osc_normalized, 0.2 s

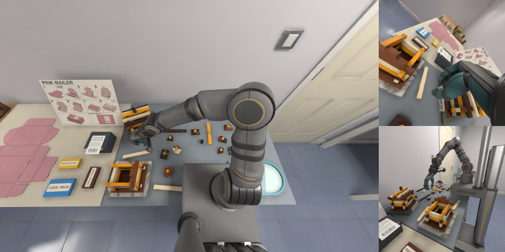R 257 391 179, -2 2 -100, 18 98 1, 22, tips 13 22 105, 17 57 105, 4 56 105. Base. Head 0 58. Camera 8 160 744, 53 0 -85, 0 -100 0

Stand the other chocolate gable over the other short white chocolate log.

[0.095, -0.169, -0.014, 0.002, 0.010, -0.173, 0.46, 0.000, 0.000, 0.000, 0.000, 0.000, 0.000, 0.000, 0.000, 0.000, 0.000, 0.000, 0.000, 0.000, 0.000]
